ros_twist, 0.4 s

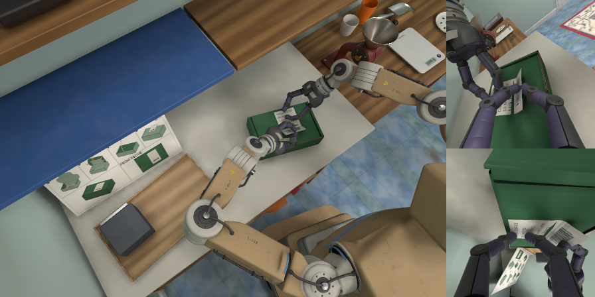R 541 83 935, 3 65 -76, -100 4 -1, 13, tips 0 -14 145, 0 15 147. L 459 96 942, 24 -82 -51, -88 4 -47, 0, tips 0 7 146, 0 -7 146. Base. Camera 126 477 1874, 36 -13 -93, -34 -94 0

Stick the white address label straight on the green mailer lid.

right_twist: {linear: {x: -0.015, y: 0.002, z: 0.025}, angular: {x: 0.00, y: 0.00, z: 0.00}}
right_gripper: {position: 0.015}
right_thumb: {thumb_x: 0.000, thumb_y: -0.004, thumb_z: 0.003}
right_index: {index_x: 0.000, index_y: 0.000, index_z: 0.000}
left_twist: {linear: {x: 0.003, y: 0.001, z: -0.001}, angular: {x: 0.00, y: 0.00, z: 0.00}}
left_gripper: {position: 0.001}
left_thumb: {thumb_x: 0.000, thumb_y: -0.002, thumb_z: 0.000}
left_index: {index_x: 0.000, index_y: 0.000, index_z: 0.000}
cmd_vel: {linear: {x: 0.000, y: 0.000}, angular: {z: 0.000}}
